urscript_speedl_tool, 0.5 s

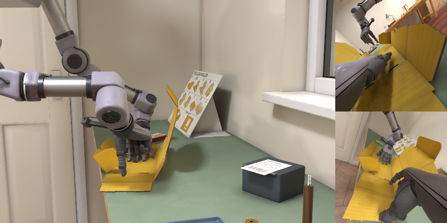R -107 315 1044, 4 99 11, 33 -12 93, 50, tips 15 2 125, 24 91 126, 5 44 75, -11 40 66, -27 38 60. L -118 416 1369, 2 97 -24, 2 24 97, 29, tips 56 -104 74, 30 -143 98, 5 -154 101, -20 -144 99, -44 -121 87. Base. Camera 1180, 0 16 99, 100 1 0

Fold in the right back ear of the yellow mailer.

speedl(in_tool([-0.153, 0.032, 0.032, 0.15, -0.02, 0.35]), a=5) # right
rq_move(121) # right
set_thumb([0.000, 0.000, 0.000]) # right
set_index([0.000, 0.000, 0.000]) # right
set_middle([0.000, 0.000, 0.000]) # right
set_ring([0.000, 0.000, 0.000]) # right
set_little([0.000, 0.000, 0.000]) # right
speedl(in_tool([0.000, 0.000, 0.000, 0.00, 0.00, 0.00]), a=5) # left
rq_move(217) # left
set_thumb([0.000, 0.000, 0.000]) # left
set_index([0.002, -0.003, -0.003]) # left
set_middle([0.000, 0.000, 0.000]) # left
set_ring([0.000, -0.003, -0.002]) # left
set_little([0.000, -0.004, -0.004]) # left
set_base([0.000, 0.000, 0.000])
